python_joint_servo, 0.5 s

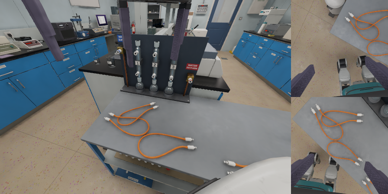R joints 153 25 -124 82 -37 100 -136, 410 -162 404, 0 0 -100, 0 -100 0, 128. L joints 155 14 -130 70 -28 102 -141, 422 128 437, 0 0 -100, 0 -100 0, 128. Torso joints 280. Base. Head -22 39. Camera 150 -33 500, 72 -29 -64, -37 -93 0
right.servo_j([2.669, 0.436, -2.164, 1.430, -0.637, 1.742, -2.371])
right.gripper.move(0.128)
left.servo_j([2.707, 0.247, -2.271, 1.216, -0.494, 1.783, -2.467])
left.gripper.move(0.128)
torso.move(0.280)
base.move(0.000, 0.000, 0.000)
head.move(-0.381, 0.689)

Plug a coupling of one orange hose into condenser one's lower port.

right.servo_j([2.670, 0.436, -2.163, 1.432, -0.638, 1.740, -2.370])
left.servo_j([2.708, 0.247, -2.270, 1.217, -0.495, 1.782, -2.466])
base.move(0.000, 0.000, 0.036)
